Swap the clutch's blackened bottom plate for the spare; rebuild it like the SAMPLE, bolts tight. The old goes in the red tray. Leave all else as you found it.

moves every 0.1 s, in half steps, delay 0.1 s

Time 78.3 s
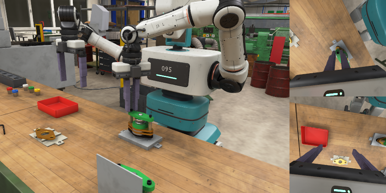C519 R426567477500600500578500438128e420520549 L488582445500600500593500536019e557496420

L499500499500608500500
L500500500500608500500
L500500500500610500500e491532473
L500502500500610500500
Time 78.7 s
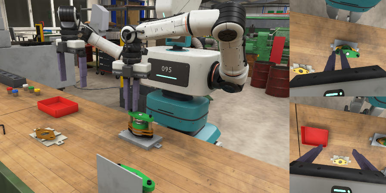C519 R426567477500600500578500438128e420521549 L488581445500600500590501456019e555504412

L501500501500610500500
L500500500499610499500e489530483
L500500500499610499500
L500502500500608500500
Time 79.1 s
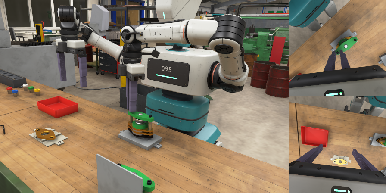C519 R426567477500600500578500438128e420520549 L488581445500600500528500404019e553511407

L500502500500608500500e492530486
L500500500500610500500
L499500501500610500500e490526490
L500500500500610500500
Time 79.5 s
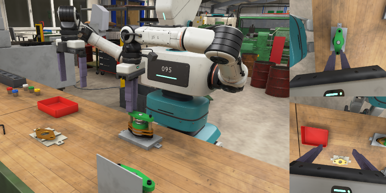C519 R426567477500600500578500438128e420521548 L488581445500600500449500414019e551518404

L500500500499610501500
L500500500499610501500e492526491
L500500500500610500500
L500500500500610500500e492524494
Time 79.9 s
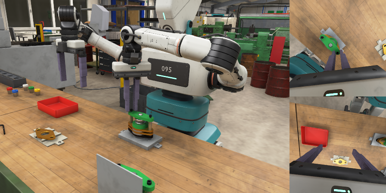C519 R426567477500600500578500438128e420521549 L488581445500600500402500480019e549524402

L500502500500608500500
L501502501500604500500
L500500500500584500500e493514498
L500500500500558500481
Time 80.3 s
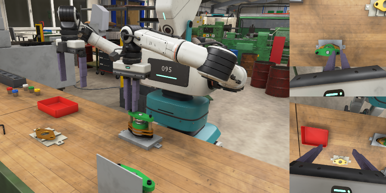C519 R426567477500600500578500438128e420521549 L488582445500600500418500557019e547530401

L500500500500532500500e501496501
L500500500500516500500
hold
hold
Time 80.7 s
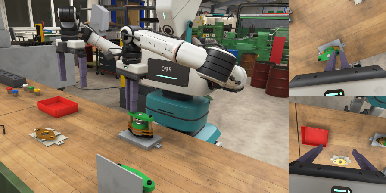C519 R426567477500600500578500438128e420521549 L488582445500600500438500579009e547530401

hold
hold
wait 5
L500498500500454500500e507484502
L500498500500408500500
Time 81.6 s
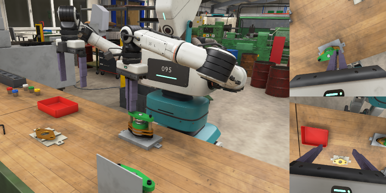C519 R426567477500600500578500438128e420521548 L488582445500600500438500579008e547530401

L500498500500392500500e511470506
L500498500500392500500
L500498500500392500500
L500498500500392500500e510470510
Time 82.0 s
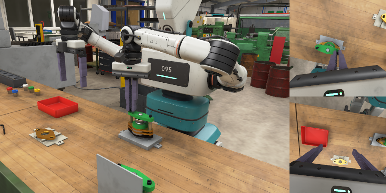C519 R426567477500600500578500438128e420521548 L488582445500600501401500516008e549525402

L500498500500390500500
L500498500500390500500
L500498500500392500500e508468514
L500498500500392500500
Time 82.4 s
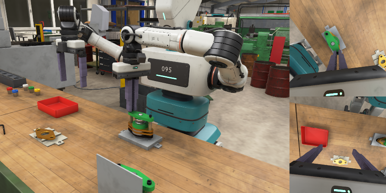C519 R426567477500600500578500438128e420521548 L488582445500600500421500439008e551519403

L500498500500390500500
L500498500500390500500e508466520
L500498500500390500500
L500498500500390500500e508464523
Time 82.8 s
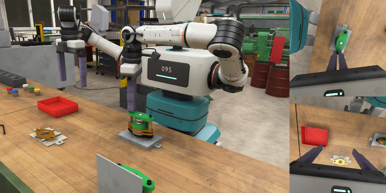C519 R426567477500600500578500438128e420521548 L488582445499600500491500400008e553512407

L500498500501392499500
L499498499500392500500e508466526
L499498499500390500500
L499498499500390500500e509464533
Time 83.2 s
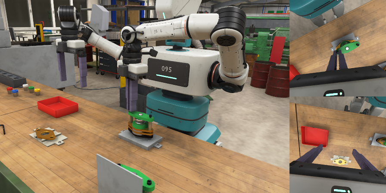C519 R426567477500600500578500438128e420521549 L488582445500600500567500426008e555505412

L499498499500392500500
L500498500499392499500
L500498500499390499500e506464541
L500498500500390500500
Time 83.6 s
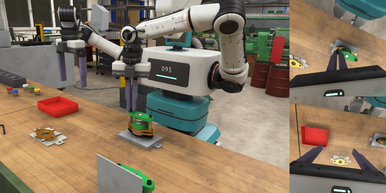C519 R426567477500600500578500438128e420521548 L488582445500600501600500499008e557498418

L501498499499392501500e505478526
L501498499500396500500
L501498499500418500500
L501498499499444499511
